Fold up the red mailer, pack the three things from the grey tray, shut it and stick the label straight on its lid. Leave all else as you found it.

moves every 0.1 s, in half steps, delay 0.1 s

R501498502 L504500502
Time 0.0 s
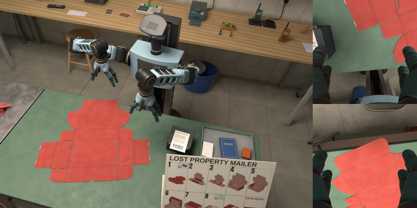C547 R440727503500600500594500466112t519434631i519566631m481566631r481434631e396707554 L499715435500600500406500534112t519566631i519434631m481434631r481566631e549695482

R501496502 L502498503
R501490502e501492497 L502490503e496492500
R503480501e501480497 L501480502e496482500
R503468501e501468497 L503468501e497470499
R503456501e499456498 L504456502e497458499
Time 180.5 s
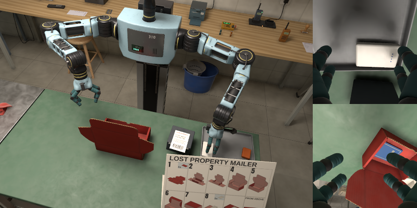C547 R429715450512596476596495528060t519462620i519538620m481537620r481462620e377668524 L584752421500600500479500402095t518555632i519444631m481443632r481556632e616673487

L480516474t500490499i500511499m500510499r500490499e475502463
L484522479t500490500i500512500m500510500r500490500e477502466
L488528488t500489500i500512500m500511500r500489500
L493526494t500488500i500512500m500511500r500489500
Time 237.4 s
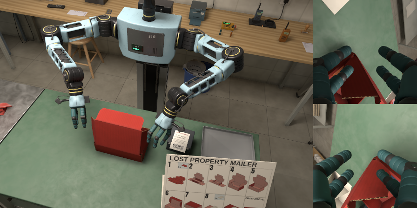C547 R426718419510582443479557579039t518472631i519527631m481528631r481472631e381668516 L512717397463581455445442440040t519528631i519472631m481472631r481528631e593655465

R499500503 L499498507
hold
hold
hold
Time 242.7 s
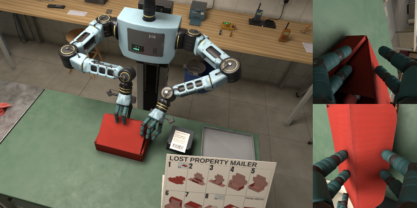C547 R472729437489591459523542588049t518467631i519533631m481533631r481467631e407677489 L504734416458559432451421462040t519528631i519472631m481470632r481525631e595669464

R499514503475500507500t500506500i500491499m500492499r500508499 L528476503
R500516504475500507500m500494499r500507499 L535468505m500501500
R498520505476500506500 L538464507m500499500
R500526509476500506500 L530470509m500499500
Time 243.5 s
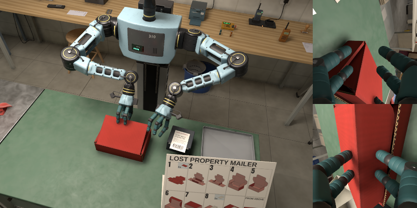C547 R472736438484576437519565573035t518473631i519525630m481525630r481474630e408681489 L511728417458559432452421462040t519528631i519472631m481472631r481528631e603666471

Rr500498500
Ri500502500 L499498503
Rt500499500m500502500
Ri500502501r500499500
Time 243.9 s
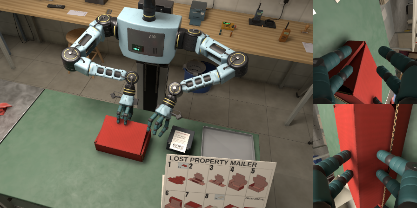C547 R472736439483574435519567572038t518472631i519526630m481527631r481472631e408682489 L511728417458559432452421462040t519528631i519472631m481472631r481528631e603666471

hold
Rt500498500i500505501m500504500r500497500
Rm500504501
Ri500505501r500498501
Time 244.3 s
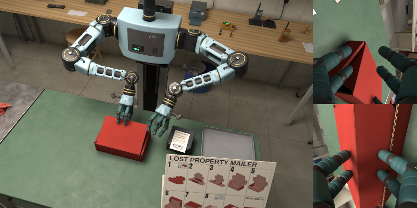C547 R472736439483574435519567572043t518470631i519529631m481530631r481470630e408682489 L511728417458559432452421462040t519528631i519472631m481472631r481528631e603666471

hold
R499498503i500502500m500501500
hold
Ri500499500
R500502504507498497500i500498500m500499500 L518486512503496501500
R499498503500500500500 L499498503500500500500
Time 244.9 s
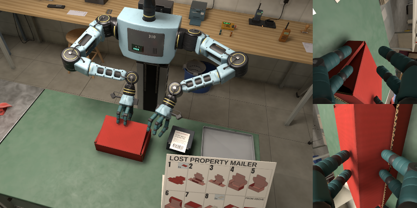C547 R472736439483574435519567572047t518469631i519533631m481532631r481469631e408682489 L511728417458559432452421462040t519528631i519472631m481472631r481528631e603666471

R499498503
hold
hold
hold
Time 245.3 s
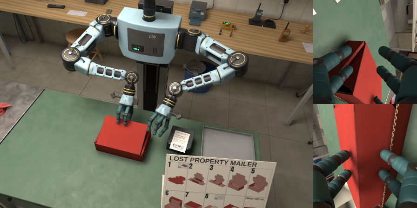C547 R472736439483574435519567572046t518469631i519532631m481532631r481469631e408682489 L511728417458559432452421462040t519528631i519472631m481472631r481528631e603666471

R500506509506498498500t500497501i500503500m500503500r500497500 L526482515504496500500
R501512513514496496500 L552466523510490502500
R500514515521496493500t500497500m500502500 L565464529519480505500
R502512514527498493500 L562474528527474508500
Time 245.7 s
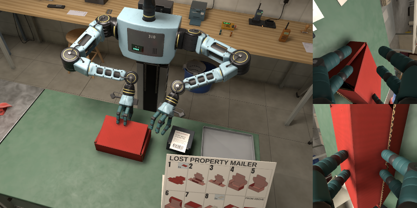C547 R472738440484577438518564575051t518466632i519534631m481534631r481466631e407682489 L516725419459561432453422458040t519528631i519472631m481472631r481528631e606665474

R501510513529500492500 L554486525532470508500
R500510511531500491500 L548494521534468507500
R500512511537500490500i500498500m500498500 L545498520535468506500
R500518511541500489500t500505500i500492499m500492499r500508499 L544498520536468508500
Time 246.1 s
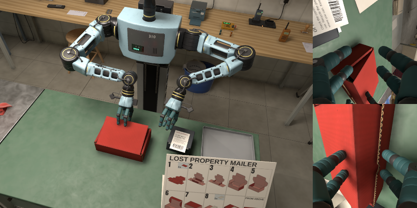C547 R473740442488587452521550584054t518464631i519534631m481534631r481464632e407682490 L525723423467571437466429438040t519528631i519472631m481472631r481528631e613665482

R501518508543500488500t500506499i500490498m500491498r500510498 L544498520536468508500
R501518508541500489500t500507499i500491498m500491498r500510498 L544496520536468508500
R501518506535500489500i500496499m500496499r500508499 L544496520535468506500
R501518506526500491500i500500501m500500501r500505500 L544498520535468506500
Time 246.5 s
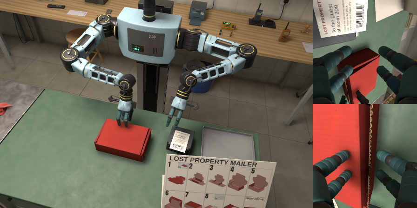C547 R473743443493596474523527593039t518470630i519525630m481525630r481470630e407683490 L533723426473581447482442420040t519528631i519472631m481472631r481528631e616665486

R500518504517500495500t500499500i500503501m500503501r500501500 L545498520535466506500
R499516503512500497500i500504501m500505501r500499501 L545498520534468507500
Rt500497500i500505500m500505500r500498500 L541498519531470506500
Rr500497500 L533496516527476506500
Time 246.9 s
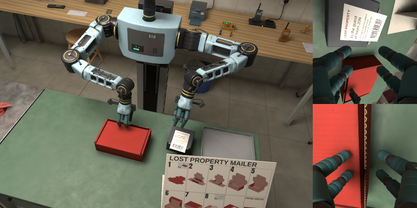C547 R473745444496599484523517596041t518470630i519527631m481528631r481472630e408685489 L540723430478589459500458409040t519528631i519472631m481472631r481528631e618666490

R498506501i500503500m500503500 L520498511517484504500
Rt500498501 L511498504510492502500
Ri500502500m500502500r500497501
hold
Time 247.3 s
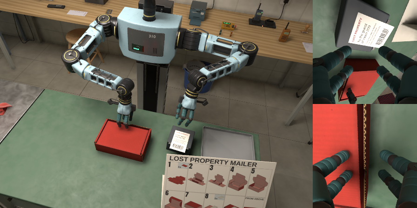C547 R473745444496599484523516596046t518469630i519531631m481531630r481470630e409685489 L544723432478592466509467406040t519528631i519472631m481472631r481528631e619666493

L498500501
hold
Rm500501501
hold
Ri500501500 L498500501
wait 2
R498482501r500497501 L505502496516490513500
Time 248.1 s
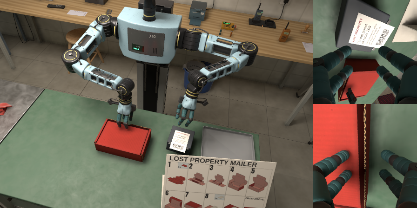C547 R473745444496599484523516596047t518469631i519532631m481533631r481469630e409685489 L544723432478592466509468406040t519528631i519472631m481472631r481528631e619666493

R494458502t500497501i500502501m500501500r500496501 L510502493533478527500
R486438508497500497500t500496500i500503500m500503499r500496500 L518504490547470538500
R475434517492500497500i500503500m500503500r500497500 L518502492551468543500
R461442526487502495500i500502500 L519504494551468543500
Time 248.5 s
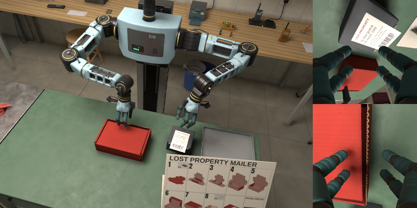C547 R472739444497599484524517596053t518465631i519534631m481534631r481466631e408683489 L546724430468593480524487404040t519528631i519472631m481472631r481528631e619667493

R450450530486504493500 L519504494551466543500i500501500m500501500
R443458534483504492500 L520504491551466543500t500495499i500508498m500508498r500493499
R441464534483504492500 L520506491551466543500t500498500i500502500m500502500r500498501
R440466537483504492500 L521506493551468543500t500494499i500510498m500509498r500491499
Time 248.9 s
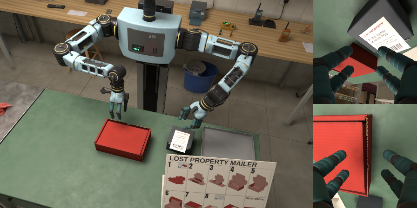C547 R465731448500597475526524594055t518464631i519536631m481536631r481465631e398680496 L549725429447585498540523411034t519526631i519475631m481475630r481525630e620668494

R442466536484504494500 L521508493551468543500t500501501i500498501m500498501r500502501
R445470535484504494500 L521508493551468543500
R454474529487504495500 L519508494551466543500i500495501
R469484518 L519508494551466543500t500501500r500502500
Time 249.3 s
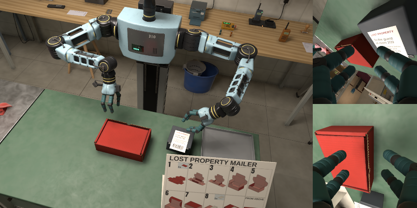C547 R456726454504594466529532590055t518464631i519536631m481536631r481465631e387678507 L552726428427568509544557431034t519526631i519475631m481475631r481525631e619669493

L519508494551468543500t500499500i500501500m500501500r500499500
L517508495543472538500i500501500m500501500
L514506496534478529500
L509504500527482523500
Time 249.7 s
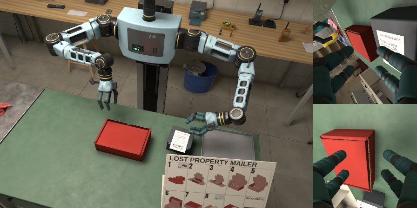C547 R453724455505593464530533589055t518464631i519536631m481536631r481465631e383677512 L554727427412546511538582458034t519525631i519475631m481475631r481525631e618671490

L507502501524484520500
L507504501524484520500
R499498503 L508504499525484522500
L511506500527484523500
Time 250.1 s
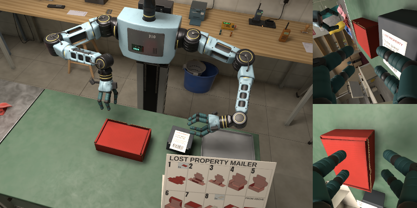C547 R453724455504593464530533589055t518464631i519536631m481536631r481465631e383677512 L556727427406533508530592473034t519525631i519475631m481475631r481525631e618675491

L511504500527482523500
L512504502530480524500
L511504500530480524500
L510504502524484520500
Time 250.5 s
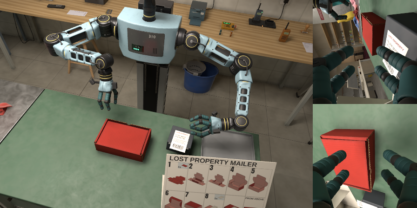C547 R453724455504593464530533589055t518464631i519536631m481536631r481465631e383677512 L557727426402520503519598491034t519525631i519475631m481475631r481525631e618684494

L507502501
hold
hold
hold
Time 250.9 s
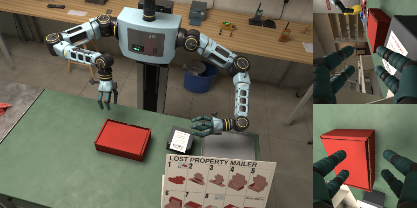C547 R453724455504593464530533589055t518464631i519536631m481536631r481465631e383677512 L559728426401512499512599500034t519525631i519475631m481475631r481525631e617690497

hold
hold
hold
R497498503 L498498505
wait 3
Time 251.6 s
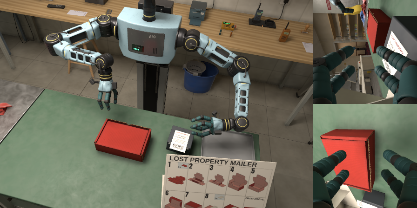C547 R453724455504593464530533589055t518464631i519536631m481536631r481465631e383677512 L558728426401512499512599500034t519525631i519475631m481475631r481525631e617690497

R499500503
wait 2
B501506493
B503519480
B507534464
B509545453
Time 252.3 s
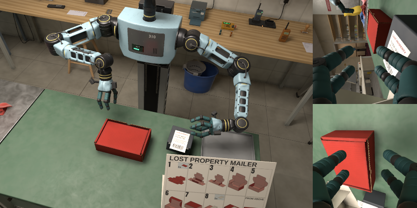C547 R452724456504593463532533588055t518464631i519536631m481536631r481465631e385677514 L557727424401513501513599499034t519525631i519475631m481475631r481525631e619690493

B510549448
B510546451
L498496504 B508538460
B505524474
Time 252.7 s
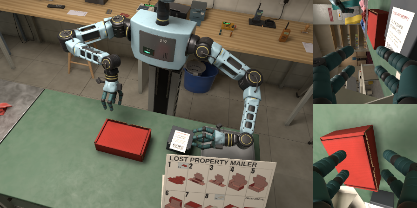C547 R458724454498593464544533583055t518464631i519536631m481536631r481465631e398677522 L558728408402512515512599498034t519525631i519475631m481475631r481525631e627690469

hold
hold
hold
hold
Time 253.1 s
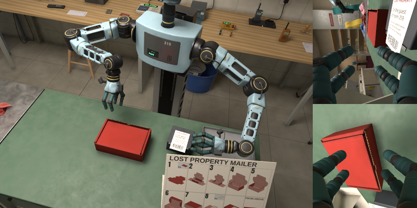C547 R459724454497593464548533581055t518464631i519536631m481536631r481465631e402677525 L556728404403512519512599497034t519525631i519475631m481475631r481525631e629689461

hold
hold
hold
hold
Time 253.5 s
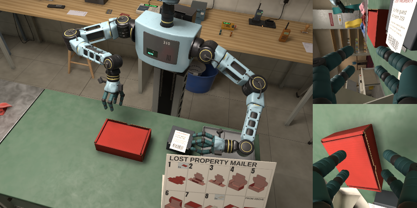C547 R459724454497593464548533581055t518464631i519536631m481536631r481465631e402677524 L557728404403512519512599497034t519525631i519475631m481475631r481525631e628690461

L494522487
L489550471e451576486
L486574463e430598481
L482584471e424596485
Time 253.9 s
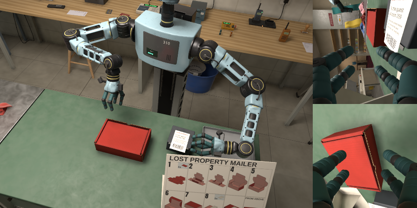C547 R459724454497593463548533581055t518464631i519536631m481536631r481465631e402677524 L556731402403512519512599497034t519525631i519475631m481475631r481525631e626694460

L469578490e434578493
L453566509e450560501
L443542520e470540509
L445520522e485524510
